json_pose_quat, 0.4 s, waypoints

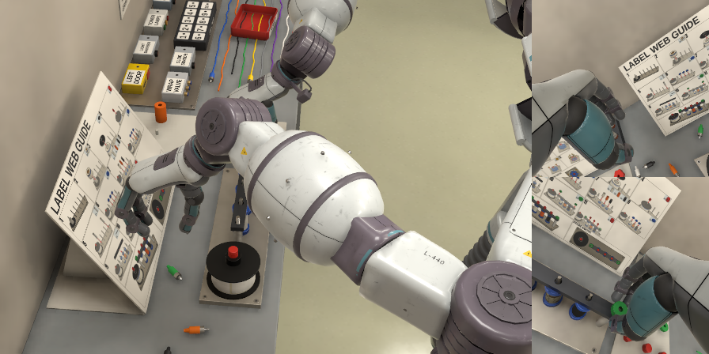R 564 -108 977, 0 0 -100, 100 0 0, 22, tips 21 35 153, 34 76 154, 9 78 154. L 657 339 1164, 0 0 -100, -100 0 0, 44, tips 21 -26 153, 30 -90 155, 6 -90 154. Base. Camera 438 1240 2088, 5 -74 -67, -100 -8 2
{"right": {"position": [0.564, -0.108, 0.977], "rotation": [0.002, -0.709, -0.705, 0.000], "gripper": 0.022, "thumb": [0.021, 0.035, 0.153], "index": [0.034, 0.076, 0.154], "middle": [0.009, 0.078, 0.154]}, "left": {"position": [0.657, 0.339, 1.164], "rotation": [0.000, 0.707, -0.707, -0.002], "gripper": 0.044, "thumb": [0.021, -0.026, 0.153], "index": [0.030, -0.090, 0.155], "middle": [0.006, -0.090, 0.154]}, "base": [0.000, 0.000, 0.000]}

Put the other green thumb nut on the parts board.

{"right": {"gripper": 0.005, "thumb": [0.022, 0.051, 0.149], "index": [0.032, 0.069, 0.152], "middle": [0.009, 0.071, 0.152]}}
